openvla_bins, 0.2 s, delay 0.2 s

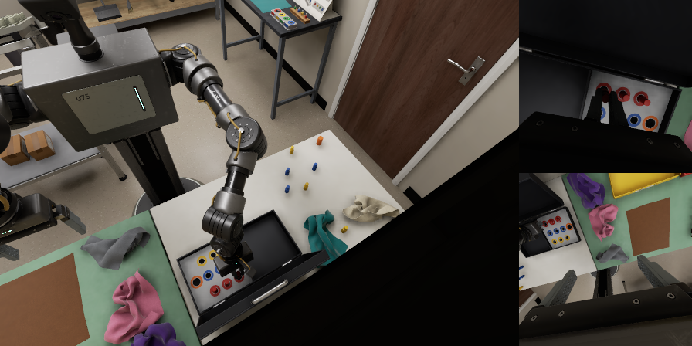R -418 133 526, -5 54 84, -89 35 -28, 110. L -69 329 877, 9 71 70, -86 41 -31, 13. Base. Camera 1835, 5 -54 -84

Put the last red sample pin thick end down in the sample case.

128 128 128 128 128 128 255 128 128 128 128 128 128 23 128 128 128
